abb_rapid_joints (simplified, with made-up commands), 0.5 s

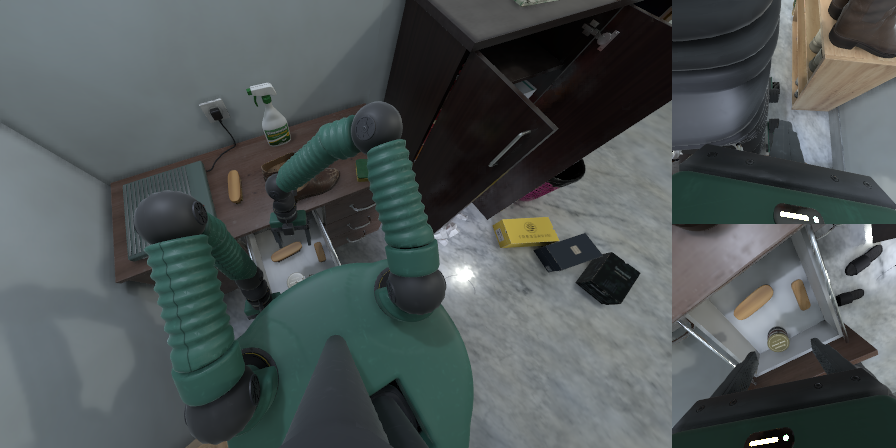R joints 16 57 47 108 -38 47 -107, 378 -18 254, -27 11 -95, -39 -92 0, 90. L joints -12 58 2 136 -8 15 7, 168 170 163, -48 13 -87, 26 97 0, 0. Torso joints 641. Camera 85 -28 1028, 34 -18 -92, -47 -88 0
T_ROB_R: MoveAbsJ [15.7,57.1,47.2,108.5,-37.7,47.1,-106.7], v10, fine, tool0;
T_ROB_R: g_MoveTo 90.3;
T_ROB_L: MoveAbsJ [-12.5,58.2,1.8,136.3,-8.1,15.5,7.3], v10, fine, tool0;
T_ROB_L: g_MoveTo 0.0;
Set_torso [641.4];

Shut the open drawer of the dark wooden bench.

T_ROB_R: MoveAbsJ [15.7,57.3,47.1,108.2,-37.7,47.2,-106.8], v10, fine, tool0;
T_ROB_L: MoveAbsJ [-9.8,55.8,2.0,131.3,-8.0,17.3,6.2], v150, fine, tool0;
T_ROB_L: g_MoveTo 0.2;
